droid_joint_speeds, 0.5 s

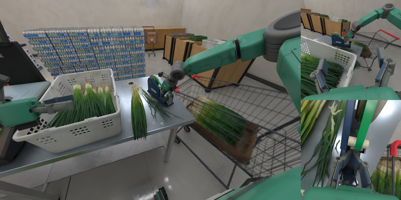R joints 119 40 40 98 91 38 42, 615 -306 152, 41 10 -91, 24 -97 0, 0. L joints 143 43 23 130 78 -32 45, 438 116 352, 28 -94 -18, -87 -33 37, 116. Torso joints 304. Base. Head -20 40. Camera 122 -29 558, 72 -27 -64, -35 -94 0

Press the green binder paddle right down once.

[0.09, 0.06, -0.02, 0.12, -0.03, 0.03, 0.04, 1.00, 0.00, 0.00, 0.00, 0.00, 0.00, 0.00, 0.00, 0.00, 0.000, 0.000, 0.000, 0.000, 0.00, 0.00]
